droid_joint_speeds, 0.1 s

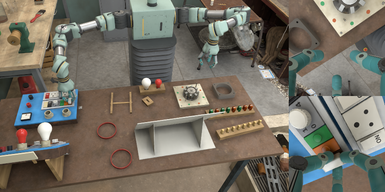R joints 92 75 -99 81 -119 96 37, 455 -568 878, 6 -2 -100, -50 87 -5, 14, tips 0 -15 146, 12 7 145, -13 9 146. L joints 114 60 -102 122 -112 113 -72, 391 292 1005, -1 1 -100, -10 -100 -1, 50, tips 0 33 147, 29 -16 147, -28 -16 146. Torso joints 322. Base. Camera 1438 -265 1903, -67 11 -73, 15 99 1

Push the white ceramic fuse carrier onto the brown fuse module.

[0.03, 0.02, 0.01, 0.01, -0.02, 0.04, -0.03, 0.99, 0.000, -0.071, 0.030, 0.081, 0.040, 0.040, -0.090, 0.050, 0.041, 0.01, 0.02, 0.00, 0.02, 0.00, 0.00, 0.00, 0.65, 0.000, 0.000, 0.000, 0.000, 0.000, 0.000, 0.000, 0.000, 0.000, 0.000, 0.000, 0.000, 0.00]
